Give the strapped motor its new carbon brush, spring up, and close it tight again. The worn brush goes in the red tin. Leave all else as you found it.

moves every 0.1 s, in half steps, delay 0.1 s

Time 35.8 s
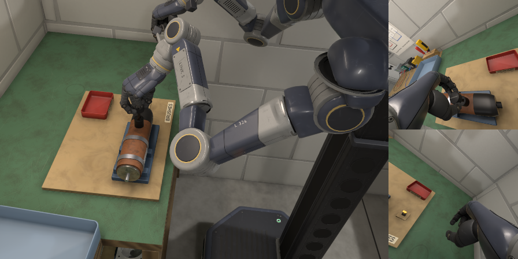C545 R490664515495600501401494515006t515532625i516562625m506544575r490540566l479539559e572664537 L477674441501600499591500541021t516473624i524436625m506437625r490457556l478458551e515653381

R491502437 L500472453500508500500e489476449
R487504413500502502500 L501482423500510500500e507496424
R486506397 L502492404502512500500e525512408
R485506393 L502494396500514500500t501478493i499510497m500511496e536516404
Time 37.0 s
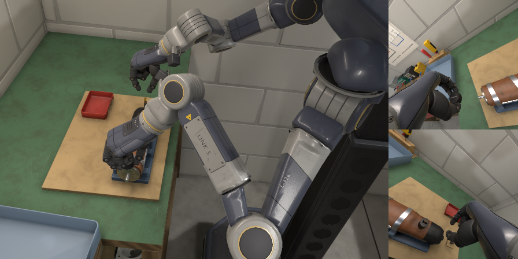C545 R479669453494600501401494516006t515532625i516562625m506544575r490540566l479539559e536659514 L476667384500600500599500514021t515472624i524436625m505437625r490457556l478458551e540655334

R491528439 L502496433498508500500t501483495i498508497
R495526462 L503496457500506500500t501484496
R499516484 L500496480t501485496i499507498m499508497
L501498496
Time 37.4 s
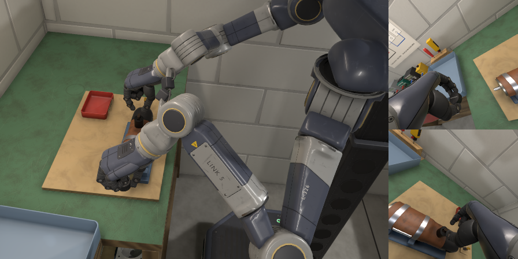C545 R477675441494600501401494516006t515532625i516562625m506544575r490540566l479539559e531657504 L476667371500600500600500508022t515473624i524436625m506437625r490457556l478458551e551656327

Lt501482495i499507498m500509497
Lt501480494i498509497m500510496
hold
Lt502480494
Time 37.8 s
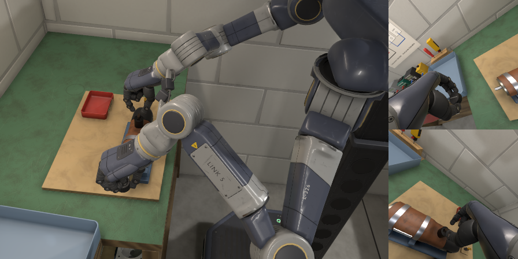C545 R477675441494600501401494516006t515532625i516562625m506544575r490540566l479539559e532658504 L476667370500600500600500508021t515473624i524436625m506437625r490457556l478458551e552656327

R503498504
R503498506 L503498506
hold
hold
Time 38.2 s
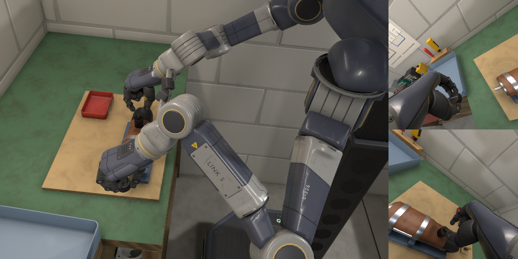C545 R477675441494600501401494516006t515532625i516562625m506544575r490540566l479539559e532658504 L476667371500600500600500508021t515473624i524436625m506437625r490457556l478458551e552656327

hold
R502514502
R502528502
R503528504
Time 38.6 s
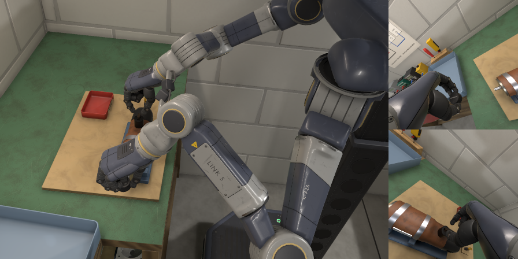C545 R477678441494600501401494516006t515532625i516562625m506544575r490540566l479539559e532658504 L476667371500600500600500508021t515473624i524436625m506437625r490457556l478458551e552656327

R503518504
R502508502
hold
hold
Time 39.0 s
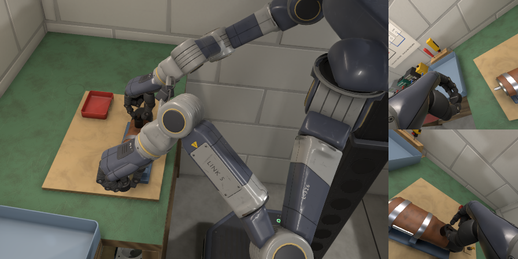C545 R477681441494600501401494516006t515532625i516562625m506544575r490540566l479539559e534661505 L476667371500600500600500508021t515473624i524436625m506437625r490457556l478458551e552656327

Rt500505500i500496500
Ri500495500
Rt499505500i500495500
Rt500505500i501495500
Rt500500499i501495500
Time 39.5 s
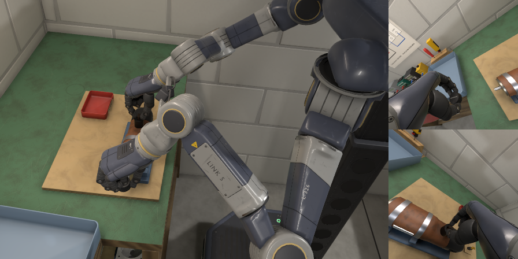C545 R477681441494600501401494516000t515535625i516557626m506544575r490540566l479539559e534661505 L476667371500600500600500508021t515473624i524436625m506437625r490457556l478458551e552656327

Ri501494500
Rt500506498i500496498m500500499
Rt501512497i501493497m500500497r500501498l500500498
Rt501517495i502489495r500500497l501500497
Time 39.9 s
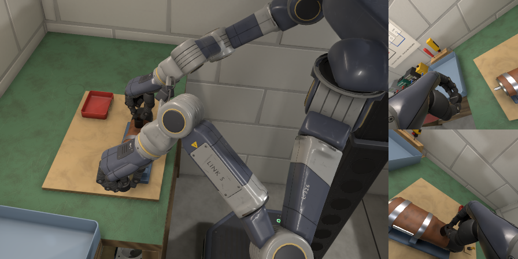C545 R477681441494600501401494516000t515535624i516554626m506544575r490540566l479539559e534661505 L476667371500600500600500508021t515473624i524436625m506437625r490457556l478458551e552656327

Rm500500497r500500497
Rm500500497r500500497l501501497
Rm500500497r500500497
Rt502515495m500500497r500500497l500500498
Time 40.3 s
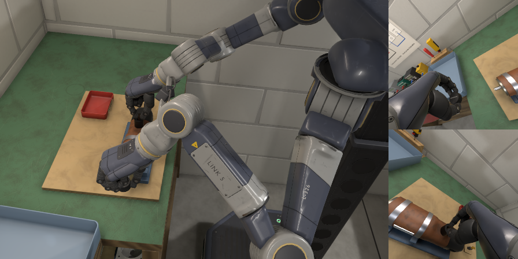C545 R477681441494600501401494516000t515537625i517554625m506544571r490540563l479539556e534661505 L476667371500600500600500508021t515473624i524436625m506437625r490457556l478458551e552656327

Rm500500497r500500497l500500498
hold
R502496502m500500497r500501497l500501498
R502484502
R500472502m500500497
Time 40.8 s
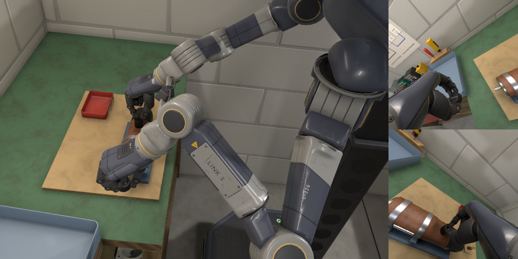C545 R477681441494600501401494516000t515536625i517554625m506544566r490540558l479540553e534661505 L476667371500600500600500508021t515473624i524436625m506437625r490457556l478458551e552656327

R502466502i502488495r500501499l500501499
R503462504e482478499
R494456511501498504500m500501499r500501499l500501499
R482454523502498510500
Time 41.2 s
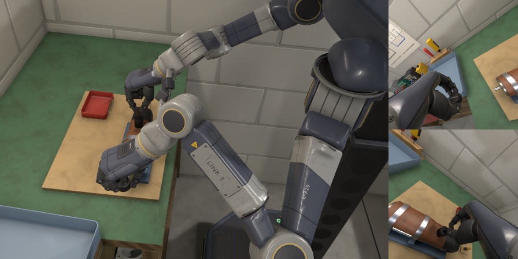C545 R477674441494600501401494516000t515538624i517554625m506544564r490541557l478541551e531657504 L476667371500600500600500508021t515473624i524436625m506437625r490457556l478458551e552656327

R462476547502498514500
R445502567503498516500r499502499
R436518576501496516500e534512555
R436522576501496518500e538512552
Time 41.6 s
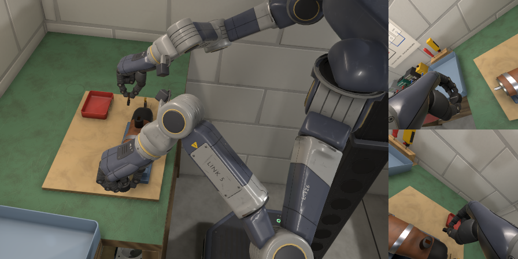C545 R468669450485599503402485514000t515538624i517554625m506545563r490542556l478542551e533656510 L476667371500600500600500508021t515473624i524436625m506437625r490457556l478458551e552656327

R434522576501498518500e536512542
R436524574501498518500e534512535
R437530570501496518500
R440540565501496518500
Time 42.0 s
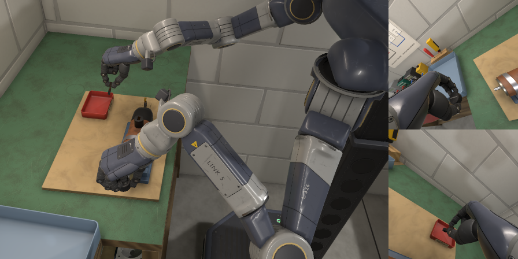C545 R453674467473596503405472512000t515538624i517554625m506545563r490543556l478542551e540658520 L476667371500600500600500508021t515473624i524436625m506437625r490457556l478458551e552656327

R450554549501498518500
R463564531501498516500t503513496
R480556514502498512500e519520495
R492540503501498508500
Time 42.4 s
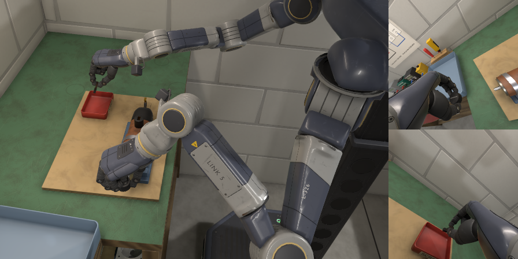C545 R441685478461592504408461509000t515538624i517554625m506545563r490543556l478542551e547663522 L476667371500600500600500508021t515473624i524436625m506437625r490457556l478458551e552656327

R498520500
R502506500
R502498500500500502500
hold
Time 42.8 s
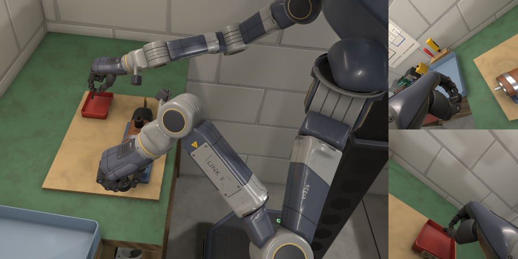C545 R440691478458591504410458508000t516538624i517554625m506545563r490543556l478542551e549665521 L476667371500600500600500508021t515473624i524436625m506437625r490457556l478458551e552656327

hold
R502510500
R500524500
R500530500
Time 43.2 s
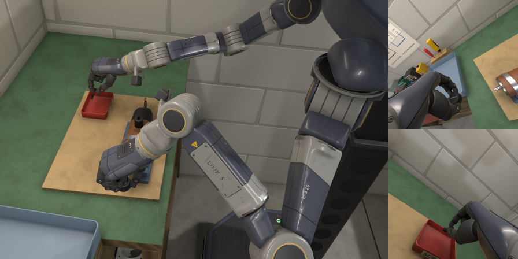C545 R440691478458590504410457508000t516538624i517554625m506545563r490543556l478542551e549665521 L476667371500600500600500508021t515473624i524436625m506437625r490457556l478458551e552656327

R500528500
R502522502
R502514502t502510497i501491497
R502508502t501503499i500497499
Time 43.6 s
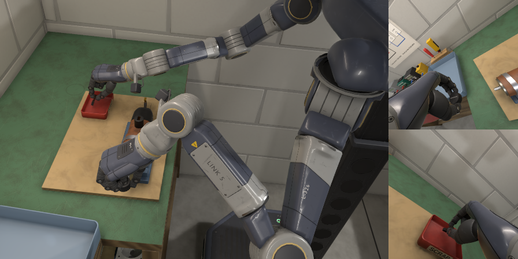C545 R439698478458591504410458508000t516538624i517554625m506545563r490543556l478542551e550667519 L476667371500600500600500508021t515473624i524436625m506437625r490457556l478458551e552656327

Rt500499500i500501500
Rt500498500i500502500
Rt500497500i500503500
Rt500496500i500504500
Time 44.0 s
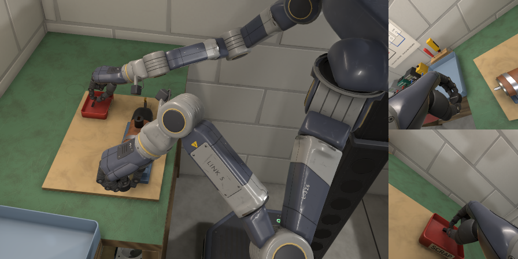C545 R439699478458591504410458508000t516536625i517556626m506545563r490543556l478542551e551668519 L476667371500600500600500508021t515473624i524436625m506437625r490457556l478458551e552656327

Rt500496500i499504500m500498503r500498504l501498504
Ri499504500m500499504l500499503
R502484500i499502500m500499508r500498507l501498506
R502464500500500498500r500500504l500499503e486482511
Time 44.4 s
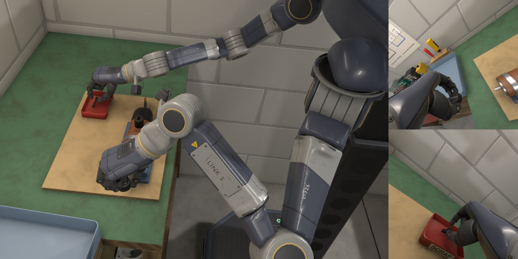C545 R439699478458591504410458508005t515532625i516561626m506543566r490542559l478540553e551668519 L476667371500600500600500508021t515473624i524436625m506437625r490457556l478458551e552656327

R519446503498502490500m500500503r500500504l500500503e483476521
R541438505497504482500m500500502l500500502e488476524
R568454506496504478500m500500502r500500502e506488523
R591478508498504476500r500500502e524502522
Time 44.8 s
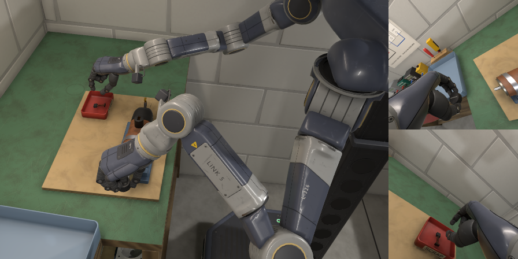C545 R443689478464593503407464510006t515532625i516562626m506543571r490541564l478540557e548664523 L476667371500600500600500508021t515473624i524436625m506437625r490457556l478458551e552657327

R603492510497504474500m500500502l501500501e534510518
R603496510497504474500r500499501l501500501e535512514
R597502509497504474500e534512508
R587512507498504476500e531514505
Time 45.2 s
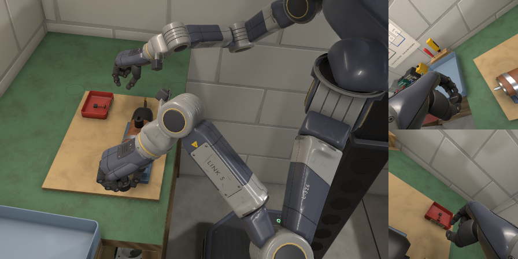C545 R465686480481598502403480513006t515532625i516562626m506543574r490541566l479539559e556666527 L476667371500600500600500508021t515473624i524436625m506437625r490457556l478458551e552656327

R558520506499502482500
R529528503498502488500
R511522502
hold
